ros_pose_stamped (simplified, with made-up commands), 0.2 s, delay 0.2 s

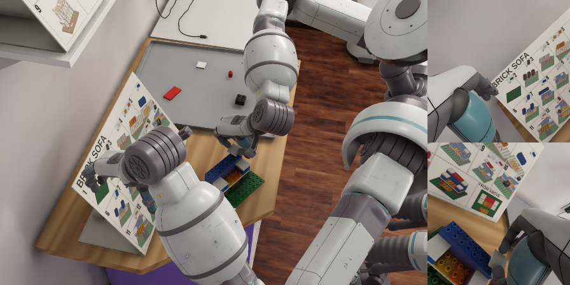R 506 207 93, -1 -18 -98, 99 -13 1, 13, tips 24 34 134, 26 79 136, 9 55 80. L 578 605 302, 0 0 -100, -100 0 0, 119, tips 21 14 152, 30 -130 154, 6 -130 154. Base. Camera 107 1064 1183, 32 -58 -75, -87 -49 1
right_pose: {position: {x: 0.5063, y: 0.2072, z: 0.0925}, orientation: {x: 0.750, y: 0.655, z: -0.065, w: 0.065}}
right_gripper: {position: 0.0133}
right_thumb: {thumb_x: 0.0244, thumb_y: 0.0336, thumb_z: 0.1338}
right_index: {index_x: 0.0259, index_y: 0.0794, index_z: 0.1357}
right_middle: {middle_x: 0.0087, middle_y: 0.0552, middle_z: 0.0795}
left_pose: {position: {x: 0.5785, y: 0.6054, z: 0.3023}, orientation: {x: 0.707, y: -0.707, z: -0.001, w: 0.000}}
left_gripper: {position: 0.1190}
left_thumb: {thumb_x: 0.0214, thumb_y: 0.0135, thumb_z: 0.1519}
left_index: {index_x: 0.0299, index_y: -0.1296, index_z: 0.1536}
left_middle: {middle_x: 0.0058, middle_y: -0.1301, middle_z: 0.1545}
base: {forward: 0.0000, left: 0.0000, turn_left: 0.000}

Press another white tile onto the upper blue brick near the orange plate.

right_pose: {position: {x: 0.5019, y: 0.2090, z: 0.0813}, orientation: {x: 0.795, y: 0.599, z: -0.077, w: 0.052}}
right_gripper: {position: 0.0000}
right_thumb: {thumb_x: 0.0244, thumb_y: 0.0386, thumb_z: 0.1314}
right_index: {index_x: 0.0270, index_y: 0.0732, index_z: 0.1331}
right_middle: {middle_x: 0.0087, middle_y: 0.0552, middle_z: 0.0794}
left_pose: {position: {x: 0.5785, y: 0.6049, z: 0.3025}, orientation: {x: 0.707, y: -0.707, z: 0.000, w: 0.000}}
